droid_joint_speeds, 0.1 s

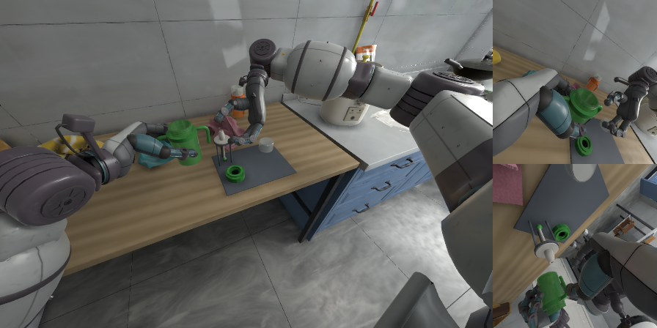R joints 120 63 -79 99 -35 98 -33, 622 -213 177, -19 97 -15, -66 -24 -71, 48, tips 21 24 153, 30 92 155, 6 92 154. L joints 76 31 -38 134 42 -67 93, 631 -89 168, 0 -88 -47, -100 0 0, 60, tips 22 -13 153, 30 -94 154, 6 -94 155. Torso joints 275. Base. Camera 249 -44 428, 61 -38 -69, -53 -85 0

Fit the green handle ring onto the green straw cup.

[0.39, -0.09, 0.03, 0.42, -1.26, 0.17, -0.36, 0.59, 0.000, 0.000, 0.000, 0.000, 0.000, 0.000, 0.000, 0.000, 0.000, -0.24, 0.06, -0.06, -0.03, -0.15, 0.23, -0.10, 0.62, 0.000, 0.000, 0.000, 0.000, 0.000, 0.000, 0.000, 0.000, 0.000, -0.006, 0.000, 0.000, 0.00]
